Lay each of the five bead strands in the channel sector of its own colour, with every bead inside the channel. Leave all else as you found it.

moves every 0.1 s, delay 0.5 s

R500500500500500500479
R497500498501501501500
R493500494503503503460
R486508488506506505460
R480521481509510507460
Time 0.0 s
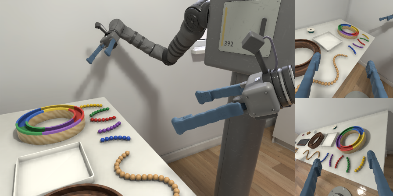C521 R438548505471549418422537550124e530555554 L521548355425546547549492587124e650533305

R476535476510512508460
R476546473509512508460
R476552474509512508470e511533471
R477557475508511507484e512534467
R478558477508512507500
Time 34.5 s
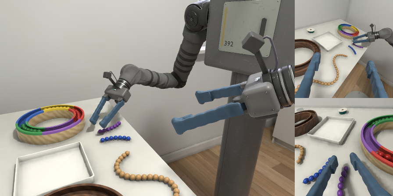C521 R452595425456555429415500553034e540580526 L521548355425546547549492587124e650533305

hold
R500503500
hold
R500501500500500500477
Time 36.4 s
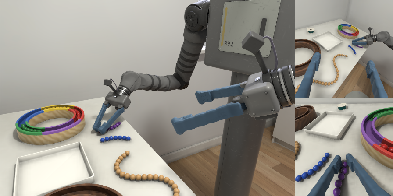C521 R452602425456555429415500553013e543581524 L521548355425546547549492587124e650533305

R491460504
R490459504
R486458506e469488504
R481456507500501500500
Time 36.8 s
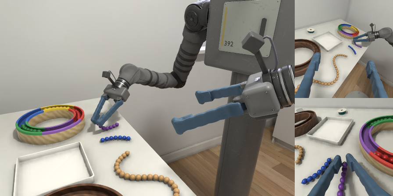C521 R450592426455555430416500554013e539580526 L521548355425546547549492587124e650533305

R473456510500502500500
R466459512501504500500
R462469511501505500500
R462481509501506500500
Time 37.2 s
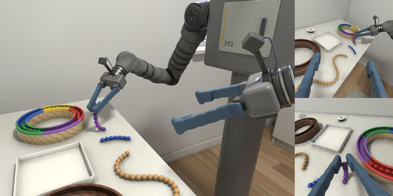C521 R447579427456555430416500554013e530577528 L521548355425546547549492587124e650533305

R467492505500506500500
R475499502500506500500
R485501500
R493501500
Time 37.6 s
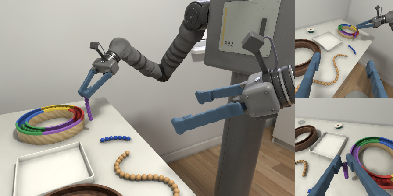C521 R439566430454556431417500556013e519572529 L521548355425546547549492587124e650533305

hold
hold
hold
hold
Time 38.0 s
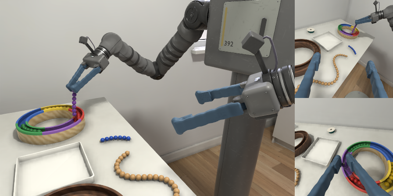C521 R429563431450556434420500561013e511568527 L521548355425546547549492587124e650533305

hold
hold
hold
hold
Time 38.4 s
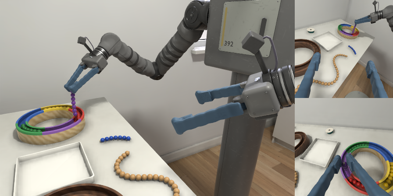C521 R427563431449556435421500562013e510568526 L521548355425546547549492587124e650533305

hold
hold
hold
hold
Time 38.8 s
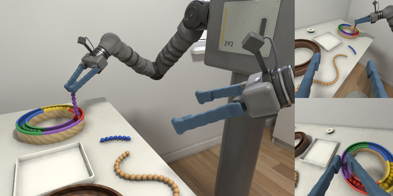C521 R428563431449556435421500562013e510568526 L521548355425546547549492587124e650533305

hold
hold
hold
hold
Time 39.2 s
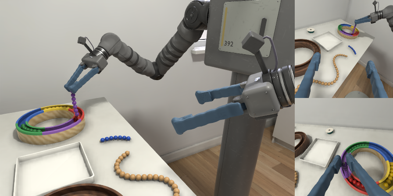C521 R428563431449556435421500562013e510568526 L521548355425546547549492587124e650533305

hold
hold
hold
hold
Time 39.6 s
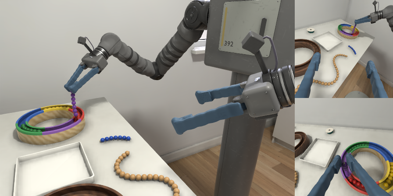C521 R428563431449556435421500562013e510568526 L521548355425546547549492587124e650533305

hold
hold
hold
hold
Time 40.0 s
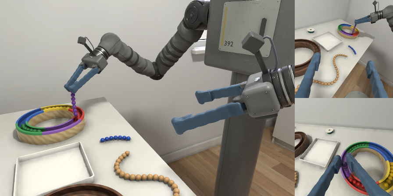C521 R428563431449556435421500562013e510568526 L521548355425546547549492587124e650533305

hold
hold
hold
hold
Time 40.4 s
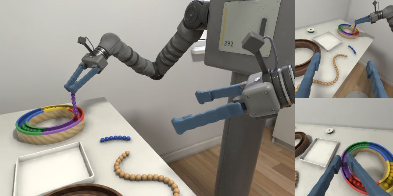C521 R428563431449556435421500562013e510568526 L521548355425546547549492587124e650533305

hold
hold
hold
R500510499
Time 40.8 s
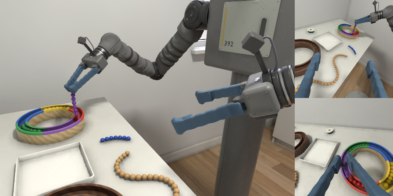C521 R428563431449556435421500562013e510568526 L521548355425546547549492587124e650533305

R499519496500499501500e511511493
R497525488499499501500
R493524480499498501500
R490520473499498501500
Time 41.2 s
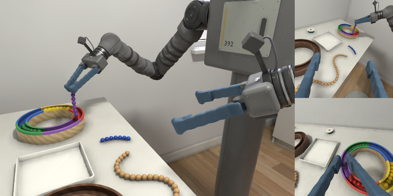C521 R428563431449556435421500562013e510568526 L521548355425546547549492587124e650533305

R486517471
R484517471499499501500
R482519474499499501500
R481523478499499501500
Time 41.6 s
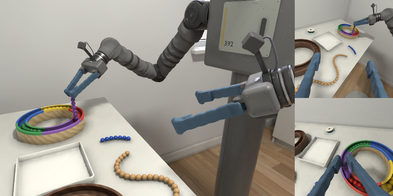C521 R427569428449555434420500561013e513572523 L521548355425546547549492587124e650533305

R481526482499499501500
R481528485499499501500
R482530488499499501500e500506481
R484527491e500505484
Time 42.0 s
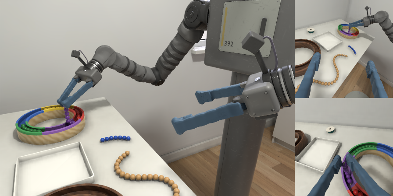C521 R423574420450555433420500559013e511574517 L521548355425546547549492587124e650533305

R488522493e500504487
R492514497500499500500e500502492
Re500501496
hold
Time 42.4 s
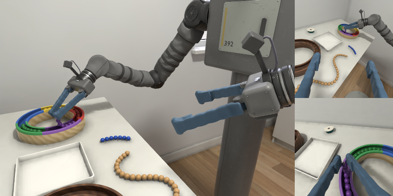C521 R417583414451554431419500558013e509575510 L521548355425546547549492587124e650533305

R500500500500500500500
hold
hold
hold
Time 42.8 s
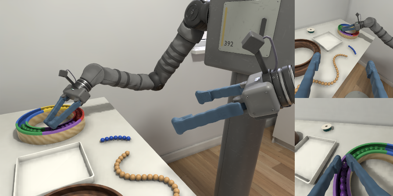C521 R413589412451553431418500557013e509577506 L521548355425546547549492587124e650533305

hold
hold
R500500500500500500521
hold
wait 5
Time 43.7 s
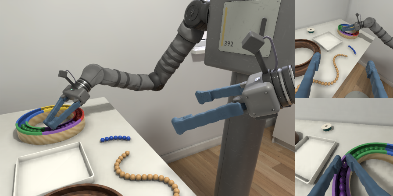C521 R413590412451553430418500557013e509577505 L521548355425546547549492587124e650533305

hold
hold
hold
hold
